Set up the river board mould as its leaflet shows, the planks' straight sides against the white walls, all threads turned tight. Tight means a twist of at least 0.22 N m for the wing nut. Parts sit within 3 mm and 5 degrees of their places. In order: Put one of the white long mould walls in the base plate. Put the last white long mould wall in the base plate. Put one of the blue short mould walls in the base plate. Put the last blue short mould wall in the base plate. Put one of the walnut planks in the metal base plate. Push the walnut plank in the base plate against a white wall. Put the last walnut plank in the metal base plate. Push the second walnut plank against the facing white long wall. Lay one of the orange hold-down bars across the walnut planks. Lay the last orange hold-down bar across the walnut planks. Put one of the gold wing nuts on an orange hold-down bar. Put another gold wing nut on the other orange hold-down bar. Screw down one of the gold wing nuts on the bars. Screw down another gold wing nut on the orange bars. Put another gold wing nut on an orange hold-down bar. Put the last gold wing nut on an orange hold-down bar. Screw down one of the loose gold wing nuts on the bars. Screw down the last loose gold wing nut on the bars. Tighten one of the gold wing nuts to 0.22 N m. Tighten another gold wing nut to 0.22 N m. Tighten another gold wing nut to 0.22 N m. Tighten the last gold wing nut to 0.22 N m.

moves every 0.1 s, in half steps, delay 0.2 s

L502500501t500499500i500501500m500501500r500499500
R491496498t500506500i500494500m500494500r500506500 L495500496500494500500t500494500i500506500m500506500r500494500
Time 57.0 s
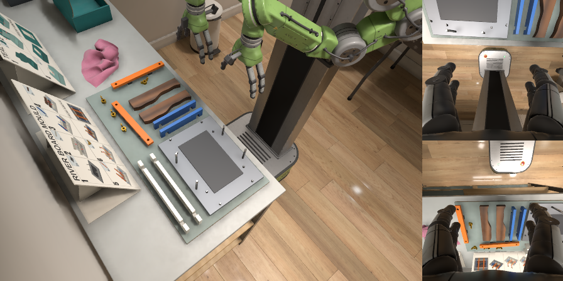C558 R496689464500600500562500421126t518426647i518574647m482574647r482426647e554650509 L536680421500600500438500579126t518574647i518426647m482426647r482574647e608645425

R474492494t500512500i500489500m500489500r500511500 L488500490500486500500t500488500i500512500m500512500r500488500
R445488485t500511500i500489500m500489500r500511500 L476500479500472500500t500489500i500512500m500512500r500488500
R413482476t500509499i500489499m500489499r500510499 L462500471500458500500t500491500i500511500m500511500r500489500
R394474473t500506500i500489500m500489500r500511500 L449500462500446500500t500494500i500511500m500511500r500489500
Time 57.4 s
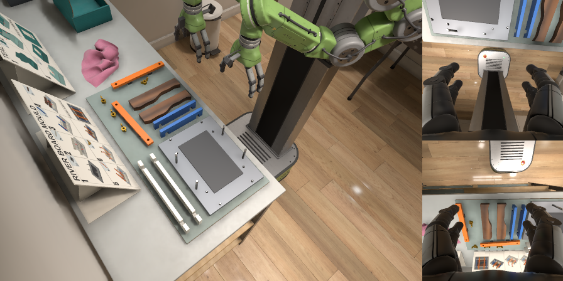C558 R492688464500600500562500421114t518435647i518565647m482565647r482435647e552650507 L534680419500600500433500574114t518565647i518435647m482435647r482565647e606645425

R387470478t500505500i500489500m500489500r500511500 L439500454500438500500t500495500i500511500m500511500r500489500
R407472486t500505500i500488500m500488500r500512500 L438500453499434502500t500495500i500511500m500511500r500489500
R434478494t500507500i500489500m500489500r500511500 L439498454499432502500t500493500i500511500m500511500r500489500
R466486497t500508500i500489500m500489500r500511500 L441498455499434502500t500492500i500511500m500511500r500489500
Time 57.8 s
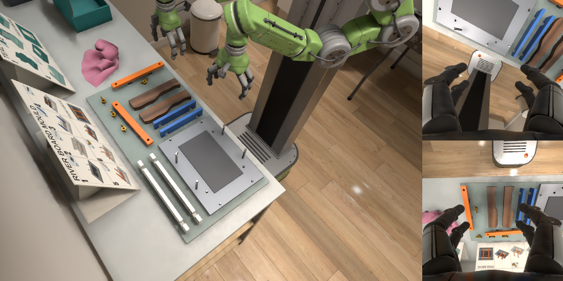C558 R471683458501600500562500421093t518443647i518552647m482552647r482447647e536645496 L523680411501600501409501542092t518557647i518448647m482448647r482552647e595645423

R489492501t500508500i500488500m500488500r500512500 L444498455499434502500t500491500i500512500m500512500r500488500e437496478
Rt500509500i500488500m500488500r500512500 L442498454497432503500t500491500i500512500m500512500r500488500e438490477
Rt500509500i500488500m500488500r500512500 L442498454497432503500t500491500i500512500m500512500r500488500e441488476
Rt500509500i500488500m500488500r500512500 L442498454499436502500t500492500i500512500m500512500r500488500e444486476
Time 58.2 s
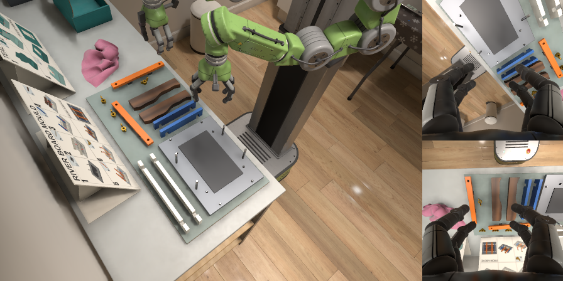C558 R464681458500600500562500421070t518452647i518539647m482539647r482461647e528643493 L510681401501600501400501495070t518547647i518461647m482461647r482539647e581644419

Rt500510500i500488500m500488500r500512500 L447500458499442502500t500490500i500512500m500512500r500488500e450484479
Rt500512500i500488500m500488500r500512500 L458500467497454503500t500488500i500512500m500512500r500488500e463486482
Rt500512500i500494500m500494500r500506500 L471500478499466504500t500488500i500506500m500506500r500494500e475492486
Rt500512500i500495500m500495500r500505500 L486498488500480503500t500487500i500505500m500505500r500495500e485496493
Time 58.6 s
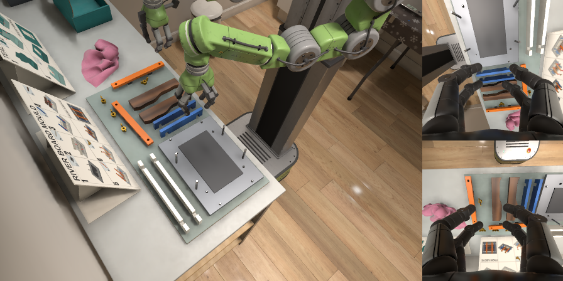C558 R464681458500600500562500421048t518463647i518527647m482527647r482473647e528643493 L500681392502600500410502456048t518537647i518473647m482473647r482527647e569641414

Rt500506499i500498499m500498499r500502499 Lt500498499i500504499m500504499r500496499e494498498
Rt500506498i500487496m500487496r500513496 Lt500493498i500514496m500513496r500486496
Rt500503500i500499500m500499500r500501500 Lt500496500i500501500m500501500r500499500
Rt500503501
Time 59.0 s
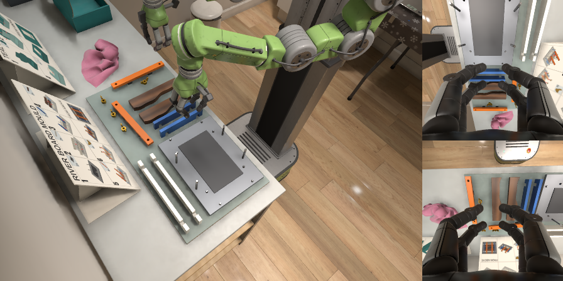C558 R464681458500600500562500421027t518477647i518519647m482519647r482480647e528643493 L495681389501600500419501442026t518523647i518481647m482481647r482519647e566639412

Rt500502501 Lt500499500i500495501m500495501r500505501
R503498500t500504499i500494498m500494498r500506498 Lt500498500i500497500m500497500r500503500
Rt500502500i500501500m500501500r500499500 L504498501i500498500r500502500
hold
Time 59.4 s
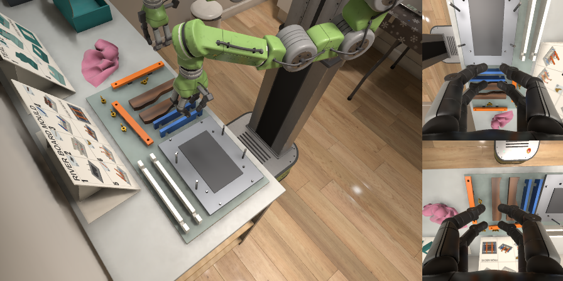C558 R464681458500600500562500421021t518480647i518517647m482517647r482482647e528643493 L495681389500600500419500442020t518520646i518483646m482483646r482517646e566639412

R504498501
hold
hold
B501501500
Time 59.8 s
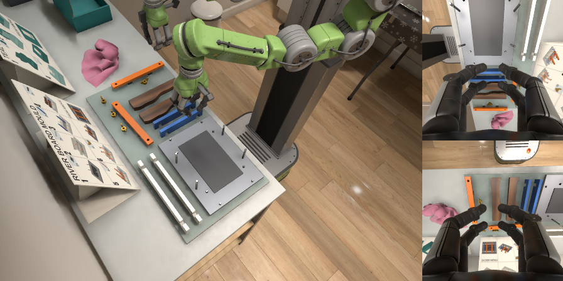C558 R464681458500600500562500421019t518482647i518517646m482517646r482482646e528643493 L495680389500600500419500442020t518518646i518482646m482482646r482518646e566639412

B505509500
B512522500
B520536500
B525545501
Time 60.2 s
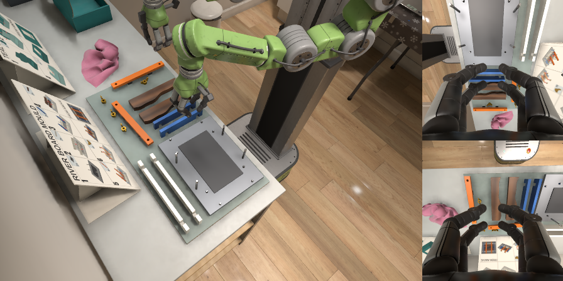C558 R464681457500600500562500421020t518482647i518518646m482518646r482482646e528643492 L495680389500600500419500442020t518518646i518482646m482482646r482518646e566639411

L504504483502500501500 B526549501
L502502491 B524546501
B520536501
B512522501
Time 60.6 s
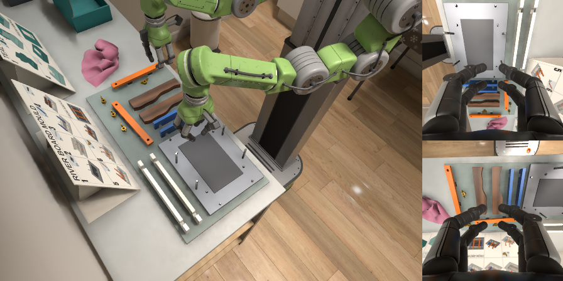C558 R468681433500600501562501421020t518482647i518518646m482518646r482482646e532643472 L500681364500600501419500442020t518518646i518482646m482482646r482518646e570639391

hold
hold
hold
hold
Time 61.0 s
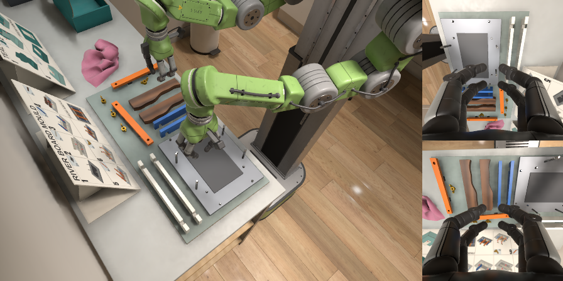C558 R470680424500600501562501421020t518482647i518518646m482518646r482482646e534643461 L501681356500600501419500442020t518518646i518482646m482482646r482518646e572639380

hold
hold
hold
hold
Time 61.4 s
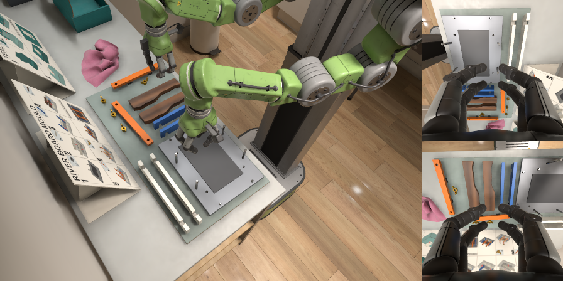C558 R469681426500600500562500421020t518482647i518518646m482518646r482482646e533643461 L501681358500600500419500442020t518518646i518482646m482482646r482518646e572639380

hold
hold
hold
R501506498e497506497 L501506498e497506497
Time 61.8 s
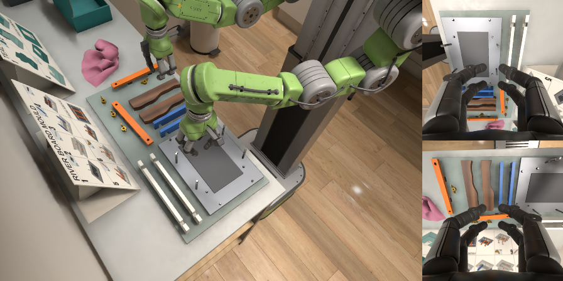C558 R470680425500600500562500421020t518482647i518518646m482518646r482482646e534643461 L501681357500600500419500442020t518518646i518482646m482482646r482518646e572639380

R503520497e497520497 L501520496e498520499
R503536497e498536499 L503536497e498536499
R503548500e498548499 L503548500e500548500
R503554503e498554499 L503554503e500552500
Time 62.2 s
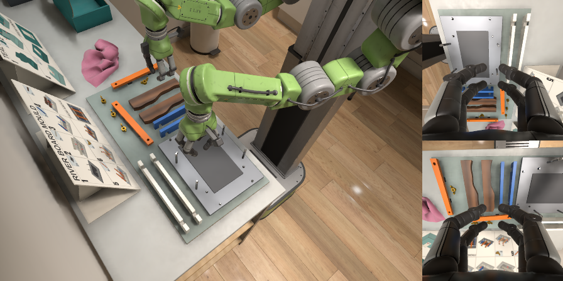C558 R470684425500600500562500421020t518482647i518518646m482518646r482482646e534645461 L501684357500600500419500442020t518518646i518482646m482482646r482518646e572641380

R503552503e498554499 L503552503e500552500
R503548500e498550499 L503548500e498550499
R503544500e498546499 L503544500e498546499
R503542500e498544499 L503542500e498544499
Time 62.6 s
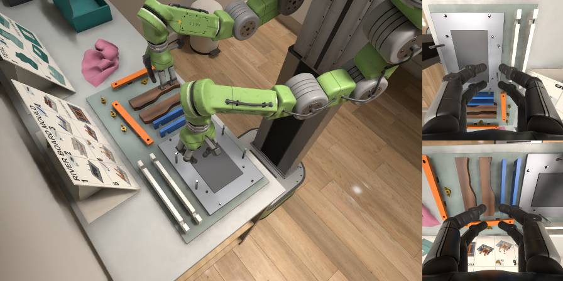C558 R470694425500600500562500421020t518482647i518518646m482518646r482482646e534656461 L501694357500600500419500442020t518518646i518482646m482482646r482518646e572651380

R503534500e498538499 L503536500e498540499
R503520500e496526499 L503520500e496528499
Le497512497
hold
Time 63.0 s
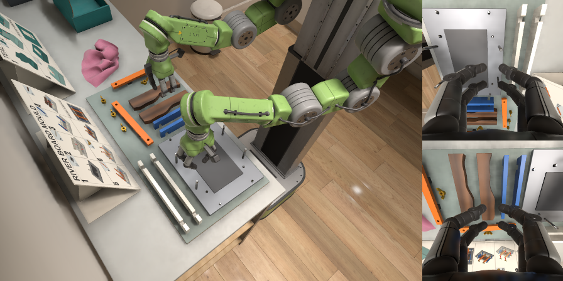C558 R470703425500600500562500421020t518482647i518518646m482518646r482482646e534665461 L501703357500600500419500442020t518518646i518482646m482482646r482518646e572661380

hold
hold
hold
L492508494
L480518486
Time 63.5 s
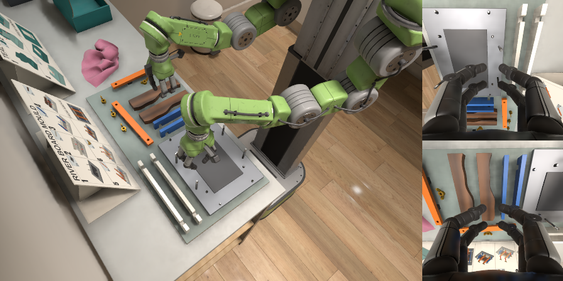C558 R470703425500600500562500421020t518482647i518518646m482518646r482482646e534666461 L501703357500600500419500442020t518518646i518482646m482482646r482518646e572662380

L462530473500498500500
L447542463
L434552454499496502500
L428558449
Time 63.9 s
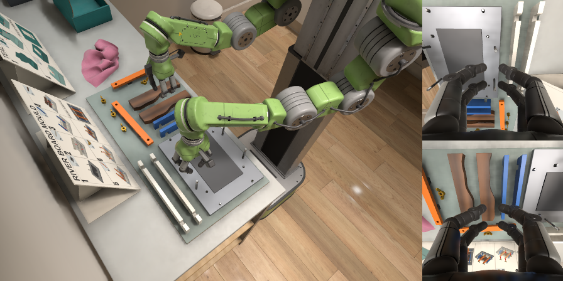C558 R470703425500600500562500421020t518482647i518518646m482518646r482482646e534666461 L498706355501600500419500442020t518518646i518482646m482482646r482518646e567663378

R502498501 L429556450499496504500
L439550458
L457534471499498504500
L473520479
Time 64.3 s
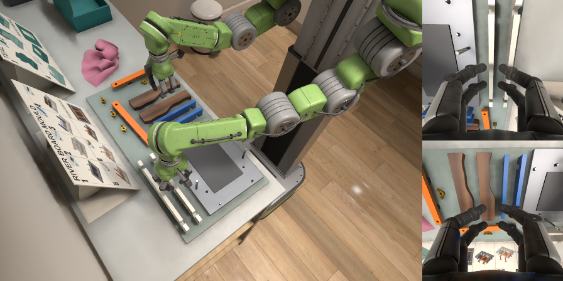C558 R470704425500600500562500421020t518482647i518518646m482518646r482482646e534666461 L484717345502600500420502440020t518518646i518482646m482482646r482518646e553661371

L488510490
hold
hold
L503498500
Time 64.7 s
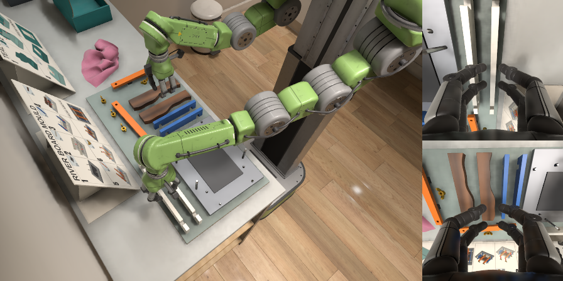C558 R470703425500600500562500421020t518482647i518518646m482518646r482482646e534666461 L475725339501600500421501439020t518518646i518482646m482482646r482518646e547656367

L501498498
hold
hold
hold
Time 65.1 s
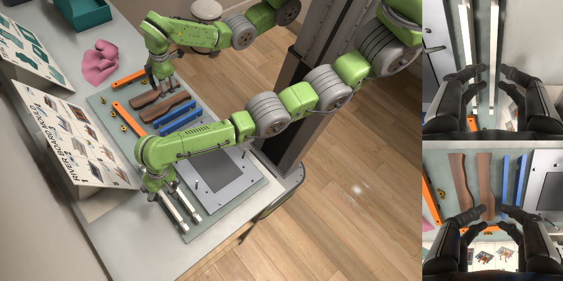C558 R470703425500600500562500421020t518482647i518518646m482518646r482482646e534666461 L475725339500600500421500439020t518518646i518482646m482482646r482518646e547657367

hold
hold
L504498501
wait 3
L504510501
L504522501
L506528502
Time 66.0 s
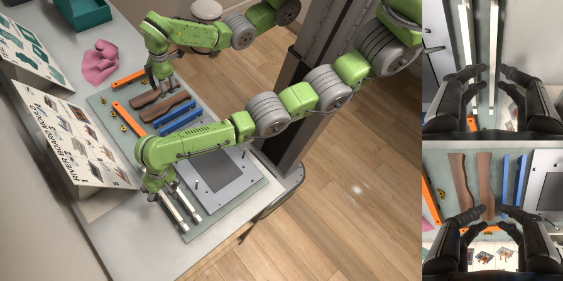C558 R470703425500600500562500421020t518482647i518518646m482518646r482482646e534666461 L475725339500600500421500439020t518518646i518482646m482482646r482518646e547657367

L504526501t500497500i500502500m500502500r500498500
L504518501t500495500i500504500m500504500r500496500
Li500504500r500496500
Lt500495500i500504500m500504500r500496500
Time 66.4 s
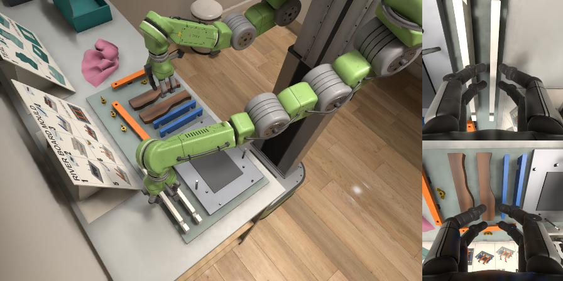C558 R470703425500600500562500421020t518482647i518518646m482518646r482482646e534666461 L475730339500600500421500439019t518517646i518482646m482482646r482518646e547658367

Lt500495500i500504500m500504500r500495500
Lt500498500i500504500m500504500
Lt500501500i500500501m500499500r500495500
Lt500498499i500502499m500501499r500499499
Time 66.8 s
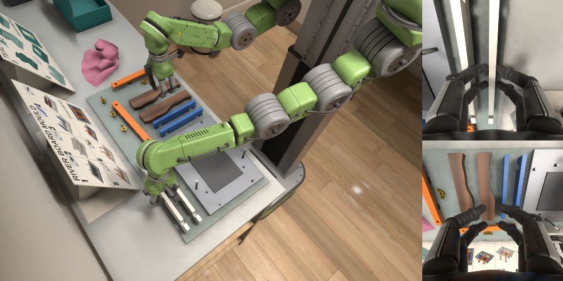C558 R470703425500600500562500421020t518482647i518518646m482518646r482482646e534666461 L475731339500600500421500439010t518512647i518486647m482486646r482513646e547658367

Lt500488495i500514494m500514494r500486494
Lt500479490i500527485m500527486r500474485
Lt500475486i500535479m500534480r500467479
Lr500468480
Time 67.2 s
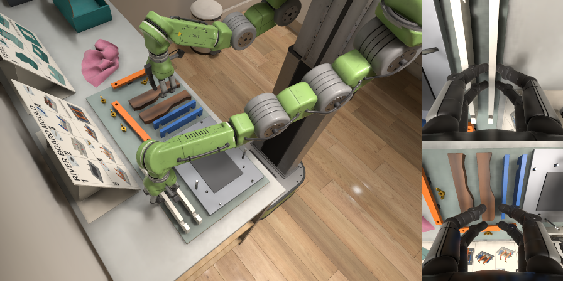C558 R470703425500600500562500421020t518482647i518518646m482518646r482482646e534666461 L475731339500600500421500439009t518512647i518486647m482486646r482512647e547658367

hold
L503498500i500533480m500532481
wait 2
L504480501
L509460505
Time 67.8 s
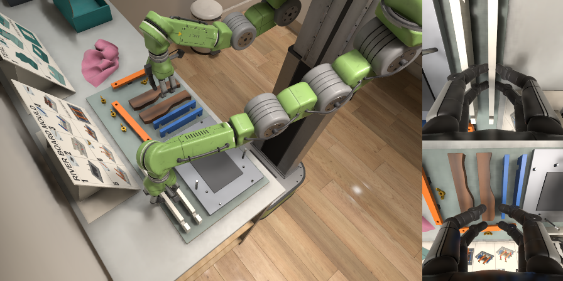C558 R470703425500600500562500421020t518482647i518518646m482518646r482482646e534666461 L475731339500600500421500439005t518509646i518488646m482488645r482510645e547658367

L523436519
L540422537
L560416556501500498500
L574424571
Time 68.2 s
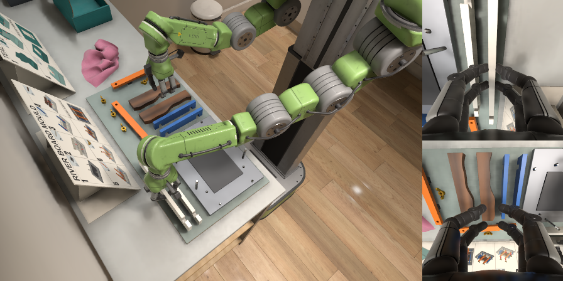C558 R469704425500600500562500421020t518482647i518518646m482518646r482482646e534666461 L477724340500600500421500439005t518509646i518488646m482488645r482510645e550660369

L584446580
L583476579501502496500
L562528560502502494500e553524530
L537570537e534536519
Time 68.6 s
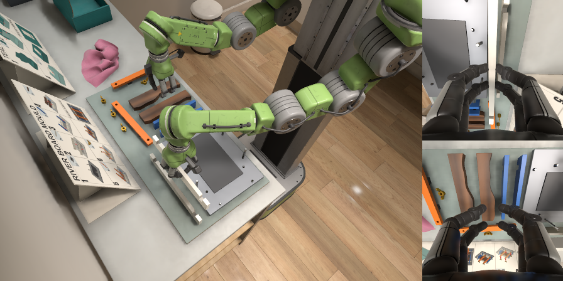C558 R470703425500600500562500421020t518482647i518518646m482518646r482482646e534666461 L489710351499600500421499439005t518509646i518488646m482488645r482510645e563665377

L518576516e519534508
L508552506
L505524504
hold
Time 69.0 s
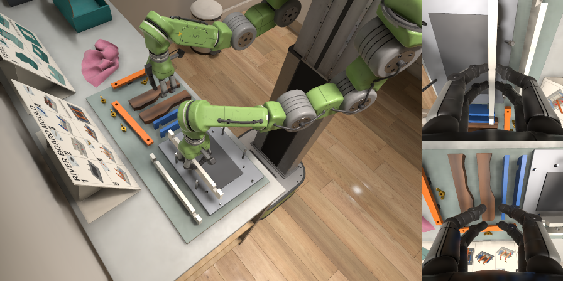C558 R470704425500600500562500421020t518482647i518518646m482518646r482482646e533666461 L500719362501600500421501439005t518509646i518488646m482488645r482510645e572672382

hold
hold
hold
L500500500
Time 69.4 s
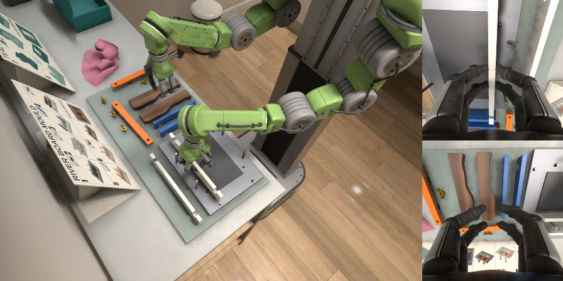C558 R470703425500600500562500421020t518482647i518518646m482518646r482482646e533666461 L500723363501600501421502439005t518509646i518488646m482488645r482510645e573673383

hold
hold
hold
Lr500469482
